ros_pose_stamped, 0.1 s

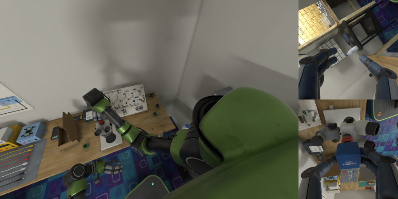R 627 1 1117, 5 24 -97, -97 23 1, 41, tips 0 -29 145, 12 30 146, -12 30 146. L 320 21 949, -43 -81 -40, 67 1 -75, 51, tips 0 34 146, 12 -33 147, -12 -33 147. Base. Camera 98 -46 1707, 55 -40 -73, -59 -81 0
right_pose: {position: {x: 0.6275, y: 0.0013, z: 1.1173}, orientation: {x: -0.615, y: 0.779, z: 0.079, w: 0.093}}
right_gripper: {position: 0.0413}
right_thumb: {thumb_x: 0.0000, thumb_y: -0.0286, thumb_z: 0.1445}
right_index: {index_x: 0.0115, index_y: 0.0298, index_z: 0.1464}
right_middle: {middle_x: -0.0115, middle_y: 0.0298, middle_z: 0.1465}
left_pose: {position: {x: 0.3197, y: 0.0212, z: 0.9487}, orientation: {x: 0.443, y: 0.710, z: -0.547, w: 0.035}}
left_gripper: {position: 0.0505}
left_thumb: {thumb_x: 0.0000, thumb_y: 0.0345, thumb_z: 0.1458}
left_index: {index_x: 0.0115, index_y: -0.0333, index_z: 0.1471}
left_middle: {middle_x: -0.0115, middle_y: -0.0330, middle_z: 0.1467}
base: {forward: 0.0000, left: 0.0000, turn_left: 0.000}

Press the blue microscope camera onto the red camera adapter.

right_pose: {position: {x: 0.6281, y: 0.0009, z: 1.1158}, orientation: {x: -0.615, y: 0.779, z: 0.079, w: 0.094}}
right_gripper: {position: 0.0266}
right_thumb: {thumb_x: 0.0000, thumb_y: 0.0017, thumb_z: 0.1333}
right_index: {index_x: 0.0115, index_y: 0.0010, index_z: 0.1364}
right_middle: {middle_x: -0.0115, middle_y: 0.0012, middle_z: 0.1366}
left_pose: {position: {x: 0.3199, y: 0.0210, z: 0.9487}, orientation: {x: 0.443, y: 0.710, z: -0.546, w: 0.035}}
left_thumb: {thumb_x: 0.0000, thumb_y: 0.0348, thumb_z: 0.1453}
left_index: {index_x: 0.0115, index_y: -0.0336, index_z: 0.1471}
left_middle: {middle_x: -0.0115, middle_y: -0.0328, middle_z: 0.1467}
base: {forward: 0.0000, left: -0.0001, turn_left: 0.000}
